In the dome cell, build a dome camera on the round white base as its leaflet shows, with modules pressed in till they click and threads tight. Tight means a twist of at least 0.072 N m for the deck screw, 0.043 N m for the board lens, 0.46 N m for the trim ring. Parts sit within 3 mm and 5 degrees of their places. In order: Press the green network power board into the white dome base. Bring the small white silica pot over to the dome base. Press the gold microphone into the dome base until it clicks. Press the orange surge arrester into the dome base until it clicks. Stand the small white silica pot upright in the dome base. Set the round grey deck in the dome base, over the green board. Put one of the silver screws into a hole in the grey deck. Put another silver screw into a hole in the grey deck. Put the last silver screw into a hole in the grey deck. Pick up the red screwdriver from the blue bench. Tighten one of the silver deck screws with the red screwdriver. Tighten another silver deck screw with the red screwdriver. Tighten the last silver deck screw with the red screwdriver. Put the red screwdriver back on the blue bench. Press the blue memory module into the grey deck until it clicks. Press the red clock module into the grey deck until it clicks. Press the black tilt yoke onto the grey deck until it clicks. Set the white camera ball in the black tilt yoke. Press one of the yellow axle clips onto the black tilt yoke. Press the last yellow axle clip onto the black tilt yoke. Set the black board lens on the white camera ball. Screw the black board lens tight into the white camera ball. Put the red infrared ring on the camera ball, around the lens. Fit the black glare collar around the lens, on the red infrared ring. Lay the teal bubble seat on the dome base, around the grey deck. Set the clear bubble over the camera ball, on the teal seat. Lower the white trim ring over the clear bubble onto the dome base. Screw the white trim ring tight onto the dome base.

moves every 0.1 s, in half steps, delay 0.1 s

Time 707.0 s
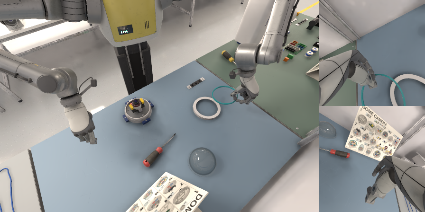C555 R431639316500600500534500406023t515523622i517578624m507547580r489543571e352536349 L585652364477596517424471558000t518457623i520443623m507451568r489453560e605538429

hold
L500498502
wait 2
B498498502
B493491506
Lt501492496i501505498m500500499 B486481513
B479472520
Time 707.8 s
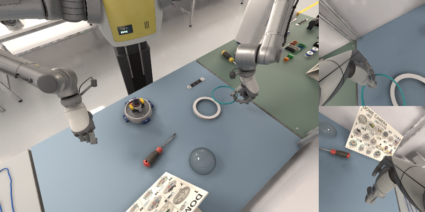C555 R431639316499600500535501406023t515523622i517578624m507547580r489543571e351536349 L585653365476596517423471557000t518457623i520443623m507451568r489453560e604538431

B472463526
B467456530
B463451534
B462448536
B461446537
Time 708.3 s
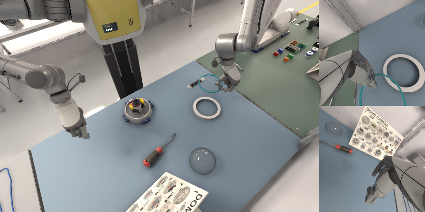C555 R420638321500600500544500410023t515523622i517578624m507547580r489543571e338536346 L569652385475596515418471550000t518457623i520443624m507451568r489453560e582538452

B462447536
B464451534
B467457531
B472464526
B479472519
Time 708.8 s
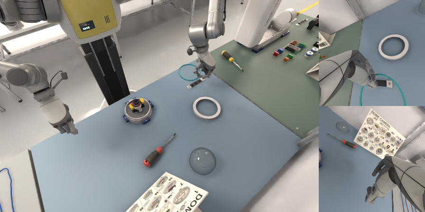C555 R407639326500600500555500417023t515523622i517578624m507547580r489543571e323536340 L546652408474596512412471539000t518457623i520443624m507451568r489453560e551538476

B486481513
hold
hold
hold
hold
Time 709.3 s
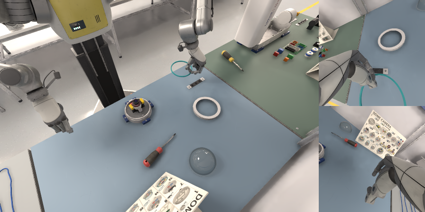C555 R403639327500600500558501419023t515523622i517578624m507547580r489543571e318536338 L539653414473596511411471535000t518457623i520443624m507451568r489453560e540538483

hold
hold
hold
hold
hold
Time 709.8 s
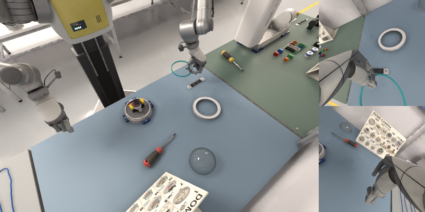C555 R402638327500600500558500419023t515523622i517578624m507547580r489543571e318536338 L538652415473596510411471535000t518457623i520443624m507451568r489453560e540538483

hold
hold
L494488500
L492476498
L486462492
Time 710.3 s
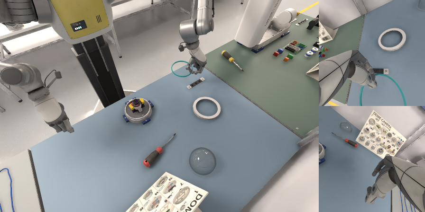C555 R403639327500600500558500419023t515523622i517578624m507547580r489543571e318536338 L539652415473596511411471535000t518457623i520443624m507451568r489453560e540538483

L478450484
L464448470502498502500
L450454456
L440466446e486482438
L436476442500500502500e484486430
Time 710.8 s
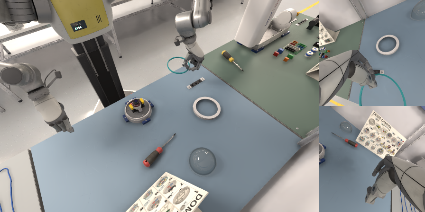C555 R403638327500600500558500419023t515523622i517578624m507547580r489543571e318536338 L530640407472595511411470534000t518457622i520443624m507451568r489453560e538532477

L436486440e482494424
L436492440500500502500
L434496442
L434498442500498502500
L436498442500498502500
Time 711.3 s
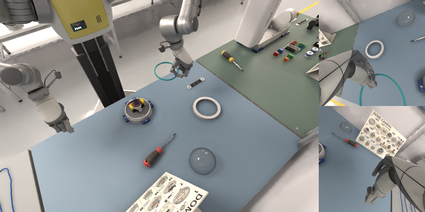C555 R403639327500600500558500419023t515523622i517578624m507547580r489543571e318536338 L514637392471595511411469534000t518457622i520443624m507451568r489453560e534531461

L436498442
L436500442500500502500e464508424
L434500442
L434502442500498502500
L436504444
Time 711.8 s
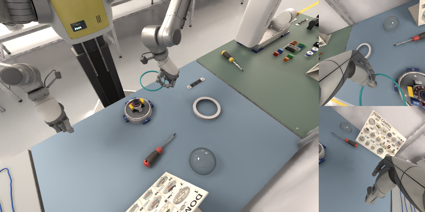C555 R403639327500600500558500419023t515523622i517578624m507547580r489543571e318536338 L497637376470595512411468533000t518457622i520443624m507451568r489453560e525532442

L440508446
L444512450498500502500
L456518462
L468520474498500502500
L482518486
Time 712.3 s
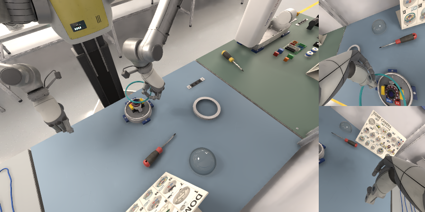C555 R403639327500600500558500419023t515523622i517578624m507547580r489543571e318536338 L481641361468594512411466532000t518457622i520443624m507451568r489453560e514539425

L494514496
L500508502
hold
L500498502
hold
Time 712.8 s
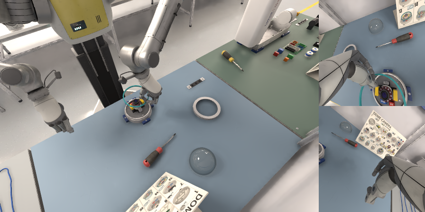C555 R403639327500600500558500419023t515523622i517578624m507547580r489543571e318536338 L480644359468594511412466532000t518457622i520443624m507451568r489453560e513541424

hold
hold
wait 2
L502498504
L502498506
hold
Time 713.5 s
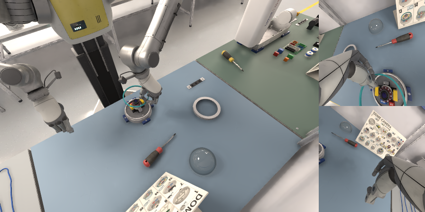C555 R403639327500600500558500419023t515523622i517578624m507547580r489543571e318536338 L480644359468594511412466532000t518457622i520443624m507451568r489453560e513540424

hold
hold
L500510504496490502500
L498526506492482504500e498512494
L498546508490484504500e498524490
L498554506492488502500
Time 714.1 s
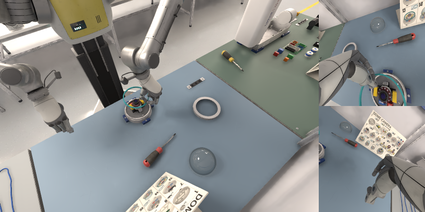C555 R403639327500600500558500419023t515523622i517578624m507547580r489543571e318536338 L480646360466594507410466527000t518457622i520443624m507451568r489453560e514541424

L500554504
L500546502
L500532504
L500520504
L500514504
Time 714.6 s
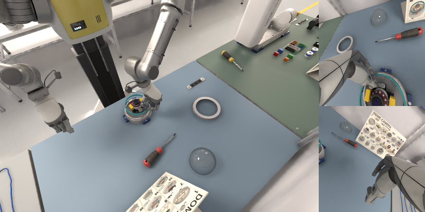C555 R403639327500600500558500419023t515523622i517578624m507547580r489543571e318536338 L479659360465594502409465523000t518457622i520443624m507451568r489453560e513549421

L500514504
hold
L502502502
hold
hold
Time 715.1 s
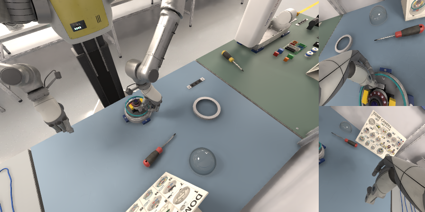C555 R403639327500600500558500419023t515523622i517578624m507547580r489543571e318536338 L479662360465594502409466523000t518457622i520443624m507451568r489453560e513551420

Lt501493497
Lt502495498i500504498m500500501
Lt502496499i500503499m500501502r500501501
Lt501497499m500501503r500501503
Li500502499m500501504r500501504
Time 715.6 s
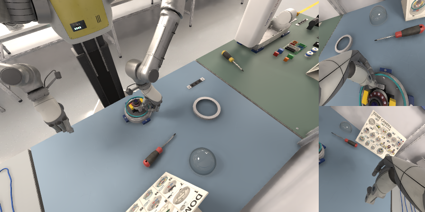C555 R403639327500600500558500419023t515523622i517578624m507547580r489543571e318536338 L479662360465594502409466523000t518457623i520443624m507452569r489454561e513551420

Lm500501504r500501504
Lt501498499m500501504r500501503
Lt501498499i500501500m500500503r500501503
Lm500500503
Lr500500502
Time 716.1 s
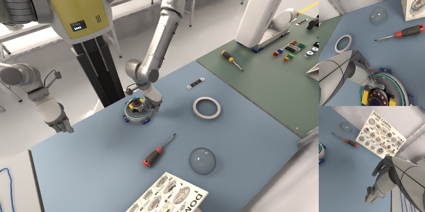C555 R403639327500600500558500419023t515523622i517578624m507547580r489543571e318536338 L479662360465594502409466523000t518457623i520443624m507453574r489456566e513551420

Lt500499499r500500501
Li500500499m500500502r500501502
L498500502t500502500i500498500m500500502r500501502
Lt499504500i499496500m499500502r500501503
Lm499500502
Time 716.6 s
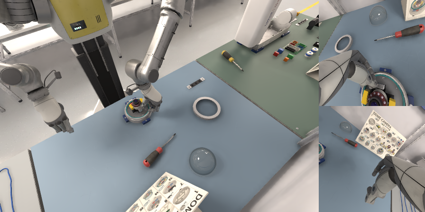C555 R403639327500600500558500419023t515523622i517578624m507547580r489543571e318536338 L479662360465594502409466524000t518457622i519441624m507453577r489457569e513551420

L500498502504504502500m500500502
L498498502506510506500i500499500m500500502
L498500502508512510500
L498500502510514510500
L496500502510514510500
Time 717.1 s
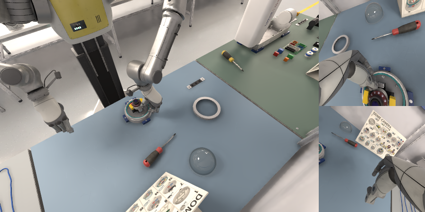C555 R403639327500600500558500419023t515523622i517578624m507547580r489543571e318536338 L479663360461592509413460528000t518461622i519438624m507453580r489457571e514553421

L496498502508512508500
L498498504504508506500
hold
hold
hold
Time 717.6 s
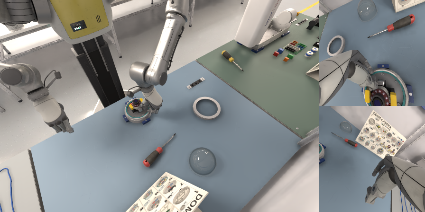C555 R403639327500600500558500419023t515523622i517578624m507547580r489543571e318536338 L478662360457589517417454532000t518461622i519438624m507453580r489457571e515556422

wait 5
L500484502
L500468502
L500446502
L500432504
L500434504
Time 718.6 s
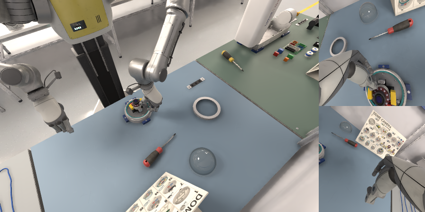C555 R403639327500600500558500419023t515523622i517578624m507547580r489543571e318536338 L478656360458589516417455532000t518461622i519438624m507453580r489457571e516552423

L502448504
L500472502
L500490502
hold
hold
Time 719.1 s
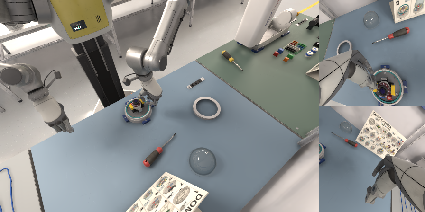C555 R403639327500600500558500419023t515523622i517578624m507547580r489543571e318536338 L478646360458589516417454532000t518461622i519438624m507453580r489457571e517546426

Li500499500
Lt498506505i499488503m500498505r500500502
Lt494528512i498464505m498486525r499497517
Lt491552509i502439497m497450541r498471544
Lt490567490i504440489m499415528r498424544
Lt493553480i507455483m501424509r500408520
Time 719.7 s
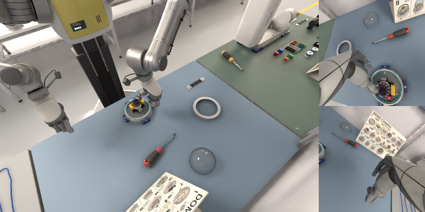C555 R403639327500600500558500419023t515523622i517578624m507547580r489543571e318536338 L478646360457589516417454532049t513486635i517403629m505439607r488453591e517546426

Lm503455493r502432496
Lt498516489m502481492
Lt498520488i501497498r501489493
Lm500495497
hold
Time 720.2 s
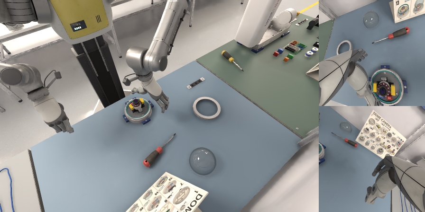C555 R403639327500600500558500419023t515523622i517578624m507547580r489543571e318536338 L478646360457589516417454532104t507524626i524358612m507359614r489361611e517546426

hold
hold
B503500500
B512500500
B524500500
B534499501
